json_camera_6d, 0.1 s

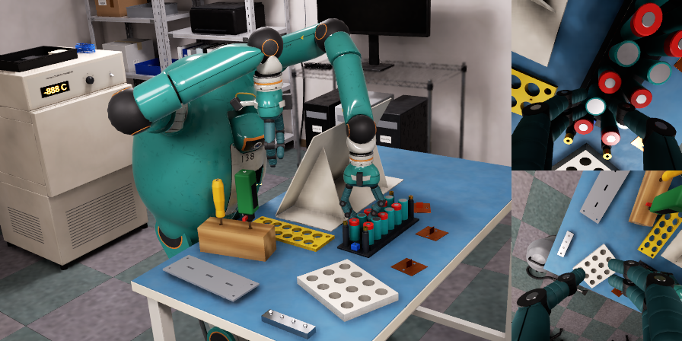R 39 -32 1376, 8 93 35, 13 -36 92, 28, tips 0 -23 146, 12 22 147, -12 22 147. L 276 117 1674, 7 93 36, 96 4 -29, 24, tips 0 22 145, 12 -20 147, -12 -19 146. Base. Camera 793, -8 -93 -35
{"right": {"position": [0.039, -0.032, 1.376], "rotation": [-0.988, 0.029, 0.152, 0.131, -0.363, 0.923], "gripper": 0.028, "thumb": [0.000, -0.023, 0.146], "index": [0.012, 0.022, 0.147], "middle": [-0.012, 0.022, 0.147]}, "left": {"position": [0.276, 0.117, 1.674], "rotation": [0.287, -0.362, 0.887, 0.955, 0.040, -0.293], "gripper": 0.024, "thumb": [0.000, 0.022, 0.145], "index": [0.012, -0.020, 0.147], "middle": [-0.012, -0.019, 0.146]}, "base": [0.000, 0.000, 0.000]}

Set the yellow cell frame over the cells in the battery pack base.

{"right": {"position": [0.038, -0.032, 1.376], "rotation": [-0.988, 0.029, 0.152, 0.131, -0.363, 0.923], "gripper": 0.028, "thumb": [0.000, -0.023, 0.146], "index": [0.012, 0.022, 0.147], "middle": [-0.012, 0.022, 0.147]}, "left": {"position": [0.276, 0.116, 1.673], "rotation": [0.287, -0.362, 0.887, 0.955, 0.040, -0.293], "gripper": 0.026, "thumb": [0.000, 0.022, 0.145], "index": [0.012, -0.020, 0.147], "middle": [-0.012, -0.020, 0.147]}, "base": [0.000, 0.000, 0.000]}
